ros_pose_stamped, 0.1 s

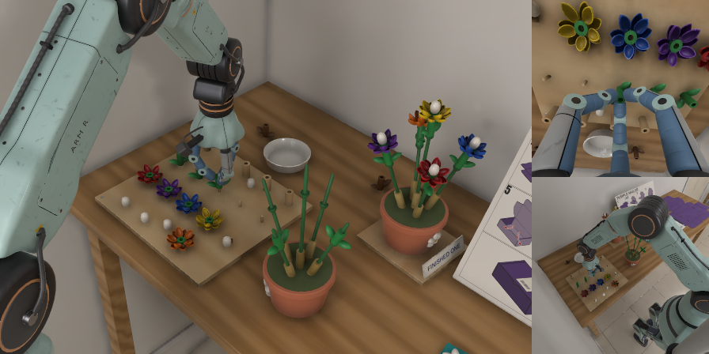R 488 211 832, 1 1 -100, 36 93 1, 7, tips 0 -12 145, 11 6 146, -9 5 146. Base. Camera -164 -546 1658, 55 54 -64, 71 -71 2
pose: {position: {x: 0.4880, y: 0.2111, z: 0.8323}, orientation: {x: 0.182, y: 0.983, z: 0.005, w: 0.003}}
gripper: {position: 0.0075}
thumb: {thumb_x: 0.0000, thumb_y: -0.0123, thumb_z: 0.1454}
index: {index_x: 0.0108, index_y: 0.0063, index_z: 0.1457}
middle: {middle_x: -0.0094, middle_y: 0.0046, middle_z: 0.1460}
base: {forward: 0.0000, left: 0.0000, turn_left: 0.000}

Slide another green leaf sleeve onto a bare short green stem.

pose: {position: {x: 0.4895, y: 0.1948, z: 0.8684}, orientation: {x: 0.169, y: 0.986, z: 0.001, w: -0.006}}
gripper: {position: 0.0000}
thumb: {thumb_x: 0.0000, thumb_y: -0.0050, thumb_z: 0.1416}
index: {index_x: -0.0004, index_y: -0.0004, index_z: 0.1391}
middle: {middle_x: 0.0018, middle_y: -0.0012, middle_z: 0.1393}
base: {forward: -0.0001, left: -0.0001, turn_left: 0.000}
